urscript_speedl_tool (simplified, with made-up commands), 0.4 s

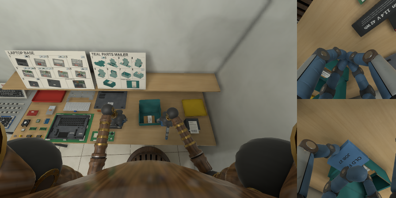R 156 986 323, -2 99 11, -100 -2 3, 65, tips 0 -34 177, 141 0 162, 0 51 181, 26 0 114. L -230 959 317, 14 99 4, -99 14 -4, 0, tips 0 11 178, 15 2 178, 1 -8 177, -14 2 178. Base. Head 0 60. Camera 1108, 0 87 50, 100 0 0

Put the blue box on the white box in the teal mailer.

right: speedl(in_tool([-0.029, 0.210, 0.006, -0.02, -0.02, -0.14]), a=5)
right: rq_move(190)
right: set_thumb([0.000, 0.000, 0.000])
right: set_index([0.000, 0.000, 0.000])
right: set_middle([0.000, 0.000, 0.000])
right: set_ring([0.000, 0.000, 0.000])
left: speedl(in_tool([-0.001, 0.001, 0.000, 0.00, 0.00, 0.00]), a=5)
left: rq_move(255)
left: set_thumb([0.000, 0.000, 0.000])
left: set_index([0.000, 0.000, 0.000])
left: set_middle([0.000, 0.000, 0.000])
left: set_ring([0.000, 0.000, 0.000])
set_base([0.000, 0.000, 0.000])
set_head([0.00, 0.00])
